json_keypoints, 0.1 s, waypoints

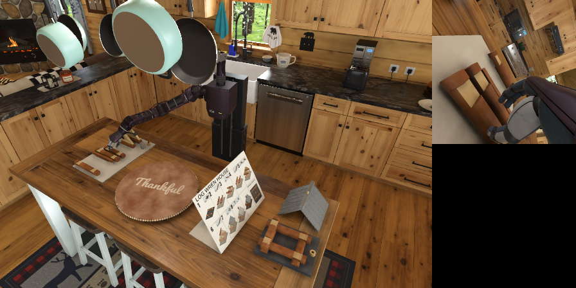R 573 -520 982, 19 -37 -91, 97 -5 22, 39, tips 13 13 105, 20 65 105, 5 65 106, -9 34 55, -18 32 50. Base. Camera 1570 772 2043, -72 -38 -58, -46 89 -1
{"arm": {"points": [550.3, -475.0, 1090.9, 543.8, -518.4, 975.4, 601.6, -521.1, 988.4], "thumb": [12.7, 13.3, 104.7], "index": [20.3, 65.1, 105.5], "middle": [5.4, 65.4, 105.6], "ring": [-8.7, 33.5, 55.3], "little": [-18.1, 32.3, 50.0]}, "base": [0.0, 0.0, 0.000]}

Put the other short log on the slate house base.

{"arm": {"points": [550.1, -475.0, 1065.5, 544.4, -518.6, 950.0, 602.0, -521.4, 963.4], "thumb": [12.6, 12.9, 104.6], "index": [20.3, 64.9, 105.4], "middle": [5.4, 65.3, 105.6], "ring": [-8.7, 33.4, 55.3], "little": [-17.8, 32.4, 50.1]}, "base": [0.4, -0.4, 0.001]}
